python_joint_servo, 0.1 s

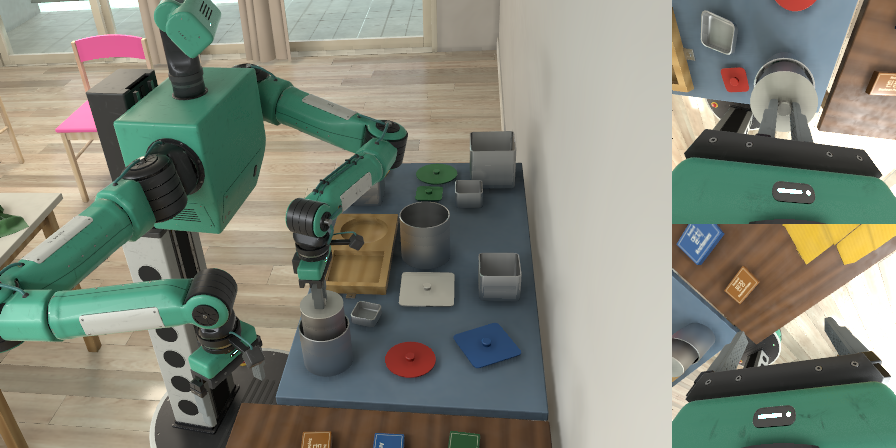R joints 100 105 -94 117 -90 96 -147, 357 -584 261, 0 1 -100, -35 -94 -1, 110. L joints 77 -12 -89 93 77 -94 109, 385 -216 175, 1 0 -100, 9 -100 0, 18. Torso joints 649. Base. Camera 839 -1334 1131, -28 79 -54, 96 28 -9
right.servo_j([1.744, 1.826, -1.646, 2.041, -1.563, 1.669, -2.570])
right.gripper.move(0.110)
left.servo_j([1.351, -0.202, -1.559, 1.617, 1.348, -1.640, 1.897])
left.gripper.move(0.018)
torso.move(0.649)
base.move(0.000, 0.000, 0.000)

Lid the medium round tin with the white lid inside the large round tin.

left.servo_j([1.323, -0.201, -1.587, 1.606, 1.319, -1.615, 1.889])
left.gripper.move(0.000)
